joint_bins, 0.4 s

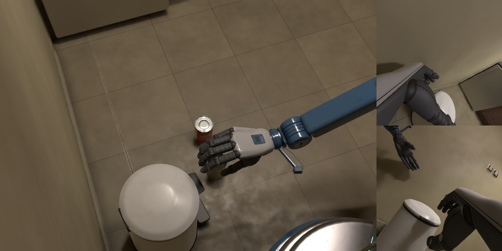R joints 0 49 -50 98 36 26 1, 559 -160 390, 56 53 -63, 49 41 77, 90, tips 21 11 177, 30 122 178, 6 122 178, -18 123 173, -39 126 155. L joints -22 18 13 132 54 -54 61, 549 232 624, 34 -88 -33, -86 -43 27, 136, tips 21 15 175, 30 -148 177, 6 -149 178, -18 -150 173, -40 -147 146. Torso joints 113. Camera 395 388 1734, 20 -43 -88, -90 -43 0

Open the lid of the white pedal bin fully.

137 119 119 118 119 127 129 169 128 128 128 128 128 128 128 128 128 128 128 128 128 128 128 128 128 128 128 128 128 128 255 128 128 128 128 128 128 128 128 128 128 128 128 128 128 128 128
